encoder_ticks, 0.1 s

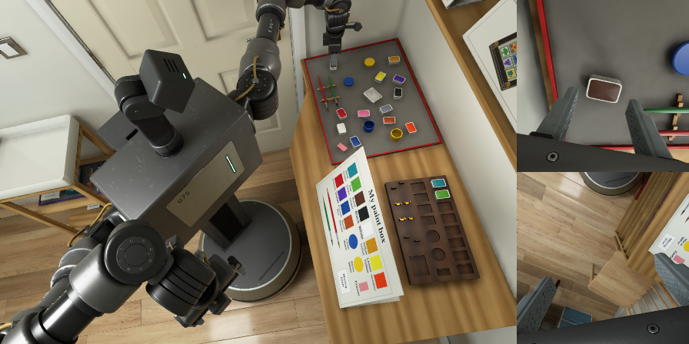R joints 143 26 -90 120 -84 53 -173, 353 -154 491, 0 0 -100, 0 100 0, 110. L joints 86 128 -116 77 -62 9 -102, -52 768 64, 0 0 -100, 60 -80 0, 54. Torso joints 787. Base. Camera 533 -77 1178, -39 21 -90, 73 67 -16
3675,2340,1022,3412,1092,2647,81,110,3026,3505,725,2930,1347,2146,884,54,787,0,0,2048

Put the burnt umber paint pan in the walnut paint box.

3676,2342,1023,3414,1092,2648,82,110,3028,3505,722,2933,1348,2139,890,54,787,0,0,2048
